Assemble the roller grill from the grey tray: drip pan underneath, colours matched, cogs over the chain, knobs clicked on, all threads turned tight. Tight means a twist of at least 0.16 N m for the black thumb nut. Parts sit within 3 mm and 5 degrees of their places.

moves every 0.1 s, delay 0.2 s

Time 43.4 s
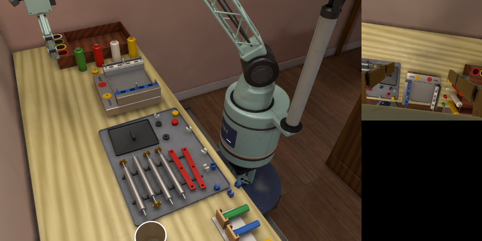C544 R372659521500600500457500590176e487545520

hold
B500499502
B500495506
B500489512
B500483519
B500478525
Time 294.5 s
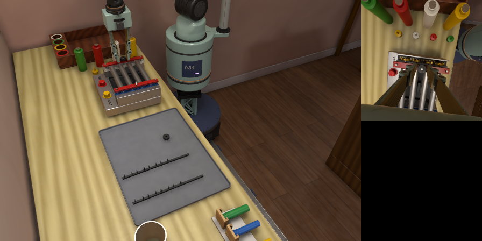C544 R427709589500600500589500547039e473524631

R500500500500460500500
R500500500500460500500
R500500500500461500500
R500500500500460500500
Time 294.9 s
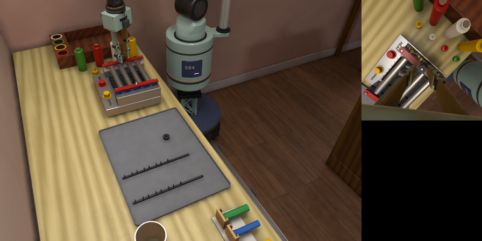C544 R427709589500600500547500588039e473524631

R500500500500460500500
R500500500500460500500
R500500500500460500500
R500499500500460500500
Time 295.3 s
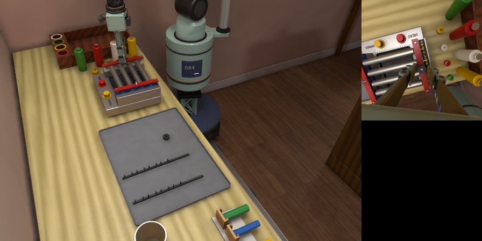C544 R427709589500600500489500599039e473524631

R500499500500460500500
R500500500500461500500
R500500500500461500500
R500500500500460500500
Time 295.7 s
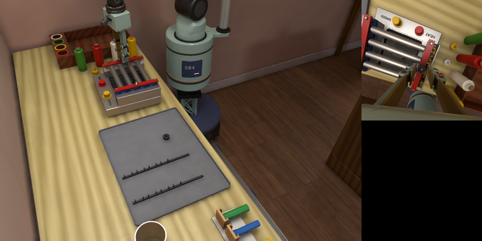C544 R427709589500600500435500576039e473524631

R500500500500460500500
R500500500500460500500
R500500500500460500500
R500500500500460500500
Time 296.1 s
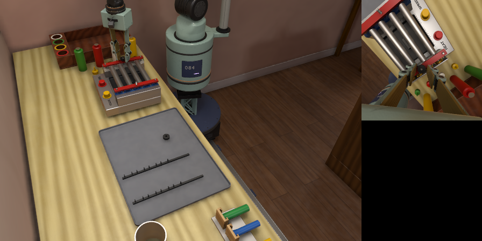C544 R427709589500600500404500527039e473524631

R500500500500460500500
R500500500500460500500
R500500500500461500500
R500500500500461500500
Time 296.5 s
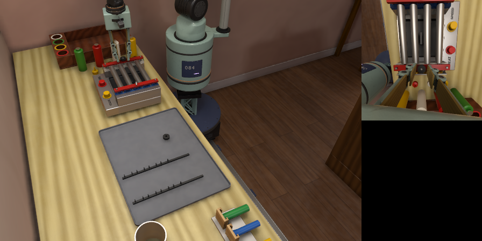C544 R427709589500600500405500468039e473524631

R500499500500460500500
R500500500500460500500
R500500500500460500500
R500500500500460500500
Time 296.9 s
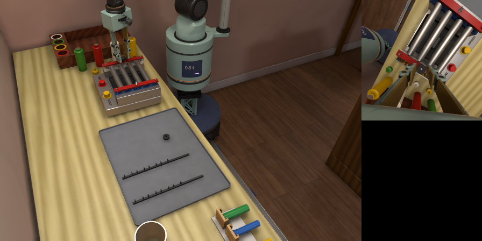C544 R427709589500600500440500420039e473524631

R500500500500460500500
R500500500500460500500
R500500500500460500500
R500500500500465500500
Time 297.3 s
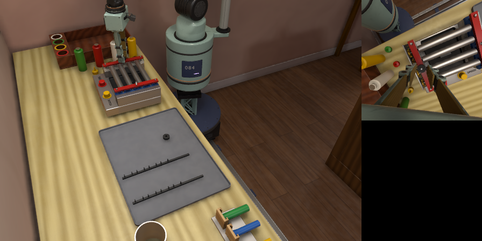C544 R427709589500600500495500400039e473524631

R500500500500474500500
R500500500500484500500
R500500500500493500500
hold
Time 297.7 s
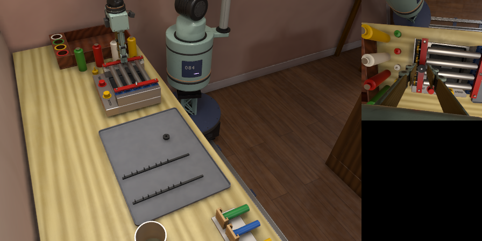C544 R427709589500600500540500408039e473524631

hold
R500500500500501500476
hold
hold
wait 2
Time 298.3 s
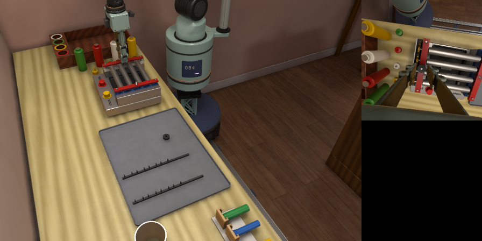C544 R427709589500600500543500410037e473524631

hold
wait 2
R500500500499510500500
R500500500499521500500
R500500500500526500500
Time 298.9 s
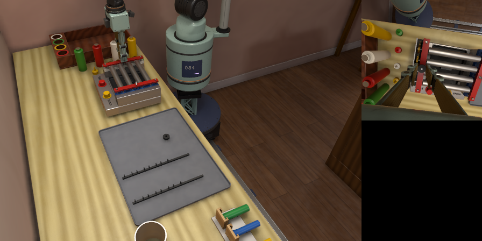C544 R427709589500600500543500410029e473524631

R500500500500526500500
R500500500500526500500
R500500500500525500500
R500500500500525500500
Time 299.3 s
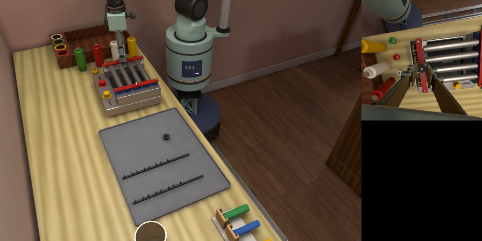C544 R427709589500600500510500400029e473524631

R500500500499525500500
R500500499500526500500
R500500499500526500500
R500499499499525500500
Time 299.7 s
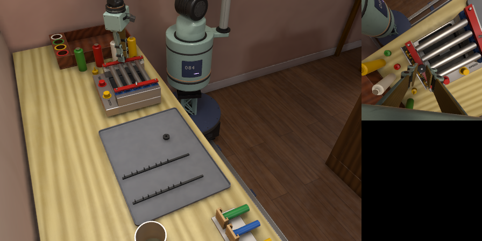C544 R427709589500600500472500404029e473524631

R500499499499525500500
R500499499500526500500
R500499499500526500500
R500499499499525500500
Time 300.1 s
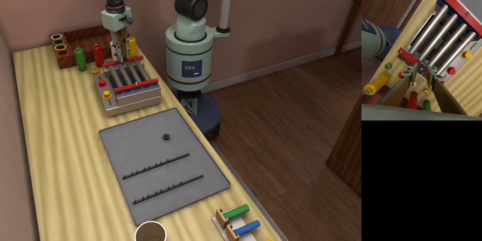C544 R427709590500600500438500421029e473524631

R500499499499525500500
R500499499500525500500
R500499499500526500500
R500499499499526500500
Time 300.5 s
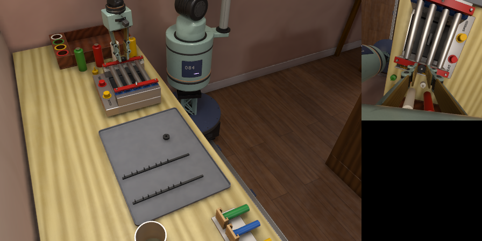C544 R427709590500600500413500450029e473524631

R500499499499525500500
R500499499500525500500
R499499499500525500500
R499499499499526501500
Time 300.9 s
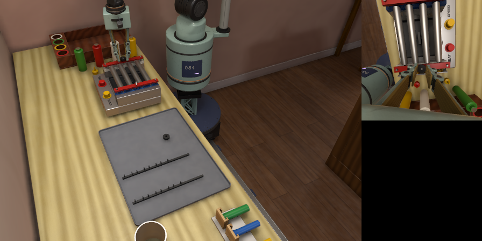C544 R428709590500600500401500487029e473524631

R500499499499526501500
R499499499500525500500
R499499499500525500500
R499499499500526501500
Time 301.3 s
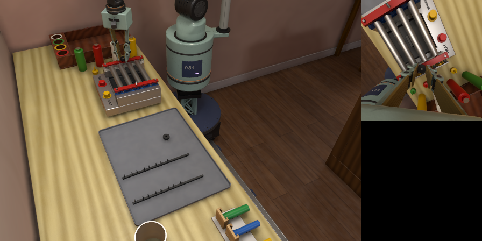C544 R428709590500600500403500525029e473524631

R499499499500526501500
R499499499500525500500
R499499499500525501500
R499499499500526501500
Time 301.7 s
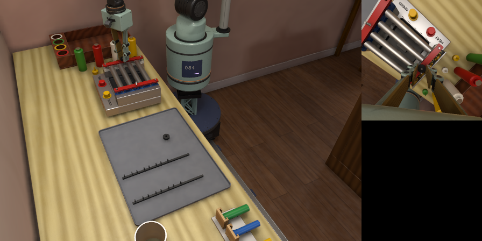C544 R428709590500600500420500559029e473524631

R499499499500526501500
R499499499500525500500
R499499499500525500500
R499499499500525501500
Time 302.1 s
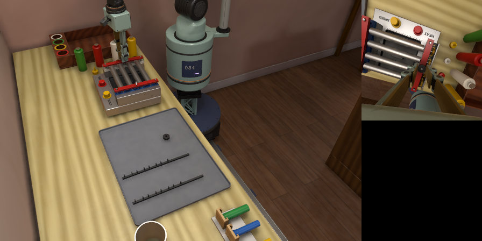C544 R428709589500600500448500585029e473524631

R499499499500525501500
R499499499500526501500
R499499500500526500500
R499499500500526500500
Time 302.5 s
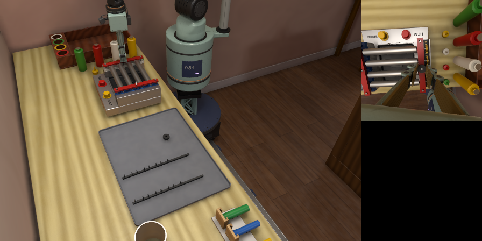C544 R428709589500600500483500598029e473524631

R499499500500526500500
R499499500500526501500
R500499500500525500500
R500499500500520500500
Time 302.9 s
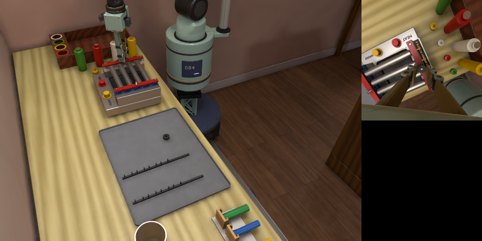C544 R428709589500600500521500598029e473524631

R500499499500513500500
R500499500500510500500
R500499499500509500500
R500499500500509500500
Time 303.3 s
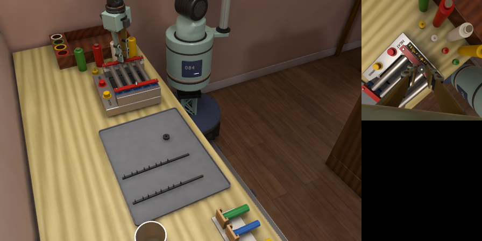C544 R427709589500600500547500588029e473524631

R500499499500510500500
R500499500499516500500
R500499499499522500500
R500499499500526500500
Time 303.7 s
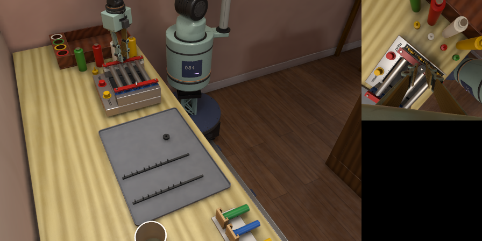C544 R427709589500600501559499581028e473524631

R500500500500497500500
hold
hold
hold
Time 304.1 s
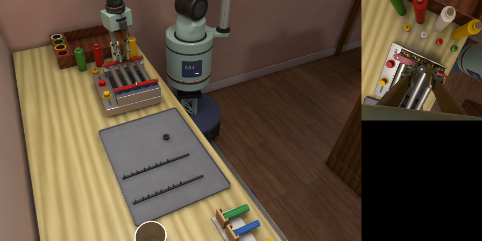C544 R428709589500600501572499569029e473524631

hold
R500500500500503500500
R500500500500507500500
R500500500500508500500
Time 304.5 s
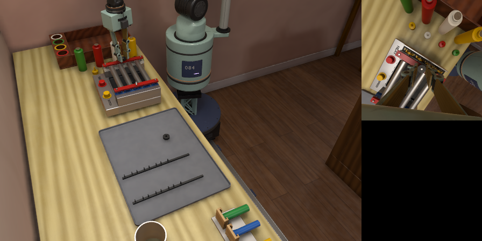C544 R428709589500600500567500574028e473524631

R500500500500506500500
hold
R500500500500502500500
hold
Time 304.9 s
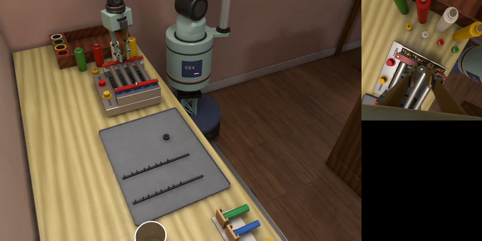C544 R428709589500600500574500567028e473524631

hold
R500500500500503500500
R500500500500505500500
R500500500500506500500
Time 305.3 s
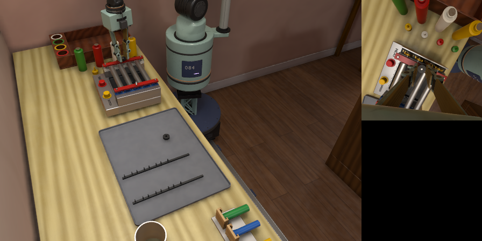C544 R428709589500600500575500566028e473524631

R500500500500506500500
hold
hold
R500500500500502500510
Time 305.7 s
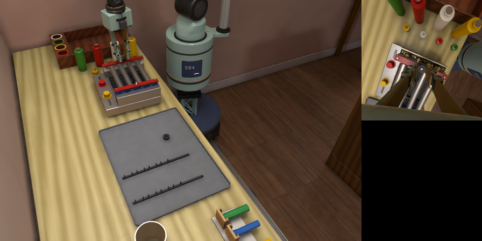C544 R428709589500600500578500562029e473524631

R500500500500502500508
hold
hold
R500499500
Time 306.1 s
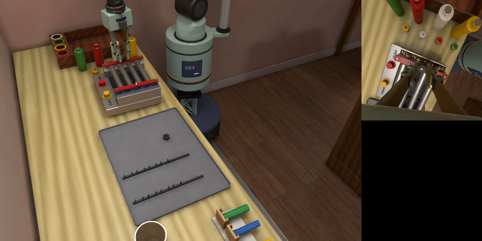C544 R428709589501600500579500561035e473524631

R500493500
R501485499
R504474493500499500500
R507468485500497500506
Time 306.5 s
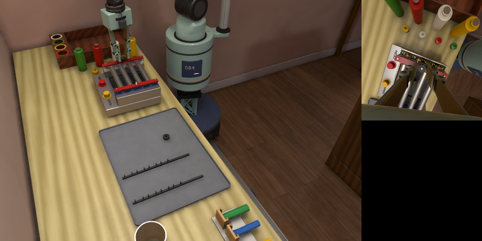C544 R428707589501600500580500560037e474523632

R514472473500491500500
R520482463500485500500
R523493456500481500500
R524501456500480499500
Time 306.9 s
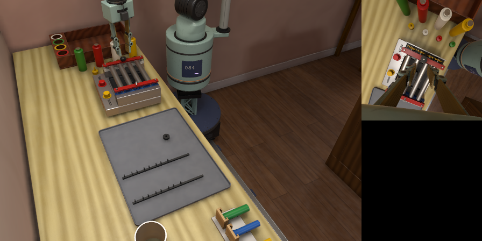C544 R432695581499600500574501567043e483520637

R524506456499480498500
R524507456499480498500
R524507456498480498500
R524508455498480498500
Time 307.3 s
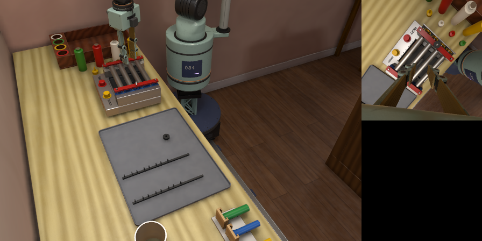C544 R442695563499600502552499585043e486522628

R524508456498480498500
R525508455498480499500
R524508455498480499500
R525507456498480498500
